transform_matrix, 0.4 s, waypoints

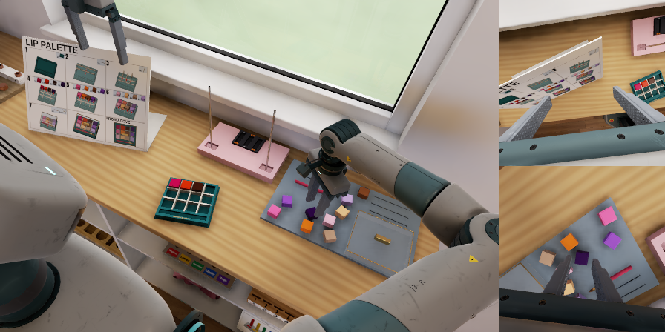R 604 -212 64, 0 0 -100, 68 73 0, 41. L 605 457 318, 0 0 -100, 0 -100 0, 128. Base. Camera 42 -243 813, 60 26 -76, 45 -89 6
right matrix: -0.734 0.679 0.000 0.604 0.679 0.734 0.004 -0.212 0.003 0.003 -1.000 0.064; gripper: 0.041
left matrix: 1.000 0.001 -0.002 0.605 0.001 -1.000 0.000 0.457 -0.002 0.000 -1.000 0.318; gripper: 0.128
base: 0.000 0.000 0.000

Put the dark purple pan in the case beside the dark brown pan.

right matrix: -0.734 0.679 0.003 0.604 0.679 0.734 0.001 -0.212 -0.002 0.003 -1.000 0.059
left matrix: 1.000 0.001 -0.003 0.605 0.001 -1.000 0.001 0.458 -0.003 -0.001 -1.000 0.317
